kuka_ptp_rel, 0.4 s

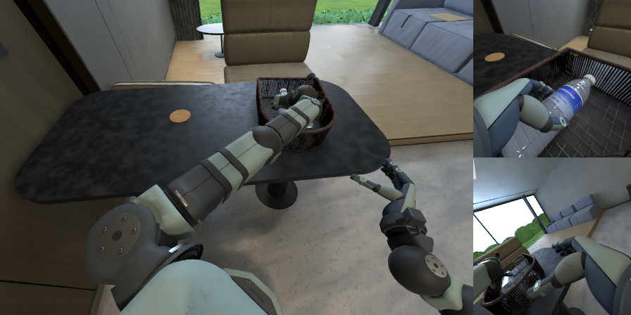R joints 125 30 22 136 -60 61 -15, 504 -46 201, 49 86 -12, 87 -49 6, 81, tips 13 -10 103, 18 89 104, 3 90 105, -11 90 102. L joints 94 -7 -12 17 42 -44 92, 762 304 94, 71 3 -70, 21 -96 17, 51, tips 11 -10 105, 17 -75 105, 4 -73 105, -11 -69 102. Torso joints 572. Camera 116 48 550, 49 40 -78, 63 -78 0

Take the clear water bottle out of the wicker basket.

R: PTP_REL {A1 0.57, A2 -0.07, A3 -0.26, A4 0.15, A5 0.42, A6 0.05, A7 0.68}
L: PTP_REL {A1 0.38, A2 -0.03, A3 0.32, A4 0.45, A5 0.17, A6 0.25, A7 -0.20}
L: GRIP(36.2)
SET_torso({t1 37.3})
